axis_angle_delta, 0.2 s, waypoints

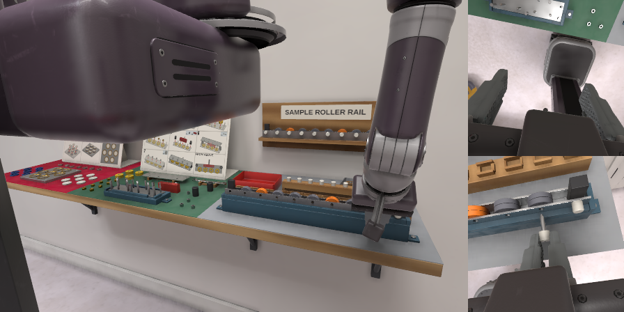R 366 -372 61, 62 0 -79, 0 -100 0, 12. L 331 253 310, 0 0 -100, 0 -100 0, 94. Base. Camera -197 -317 326, 88 40 -24, 41 -91 -4

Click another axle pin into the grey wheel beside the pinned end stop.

right position: 0.6 -0.1 0.0; rotation: 0.08 0.11 -0.99 0.5; gripper: 0.0
left position: 0.0 0.0 0.0; rotation: -0.17 -0.99 -0.01 0.1
base: 0.0 0.0 0.0
